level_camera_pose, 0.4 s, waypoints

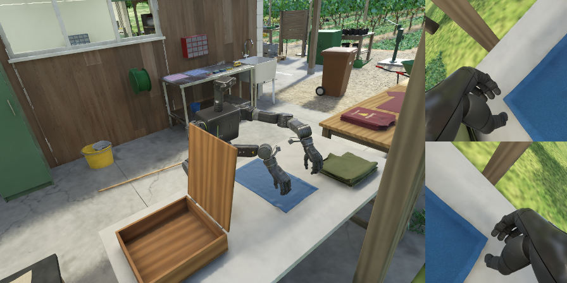R 282 863 1042, -4 100 5, 71 6 -70, 34, tips 15 23 124, 21 71 126, 4 71 125, -13 72 122, -28 74 110. L 479 863 1191, -2 100 6, -39 -6 92, 34, tips 15 -23 124, 21 -71 125, 4 -71 125, -13 -72 121, -27 -74 109. Base. Camera 982, -4 47 88, 100 9 0
R570716511496600505571506430034t500500500i500500500m500500500r500500500l500500500 L620716548498600506461494592034t500500500i500500500m500500500r500500500l500500500 B500500500

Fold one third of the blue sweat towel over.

R575728506497600503570504429034i501500500 L622728541498600504458495590034
